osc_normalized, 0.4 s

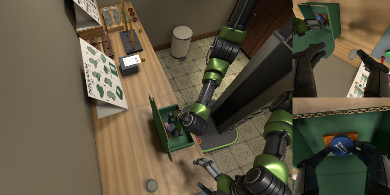R 463 99 831, 18 2 -98, -4 100 1, 54, tips 0 -35 145, 12 37 146, -12 34 146. L 446 337 958, 38 -52 -76, 12 84 -52, 79, tips 0 49 146, 12 -47 147, -12 -47 147. Base. Camera 629 297 1619, -9 -47 -88, -97 25 -4

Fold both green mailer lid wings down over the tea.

[-0.022, -0.016, 0.252, 0.031, -0.028, 0.035, -0.42, 0.000, -0.117, 0.001, 0.000, 0.090, 0.000, 0.000, 0.110, 0.000, 0.342, -0.098, 0.082, 0.414, -0.018, -0.373, -0.43, 0.000, 0.000, 0.000, 0.000, 0.000, 0.000, 0.000, 0.000, 0.000, 0.000, 0.000, 0.000]
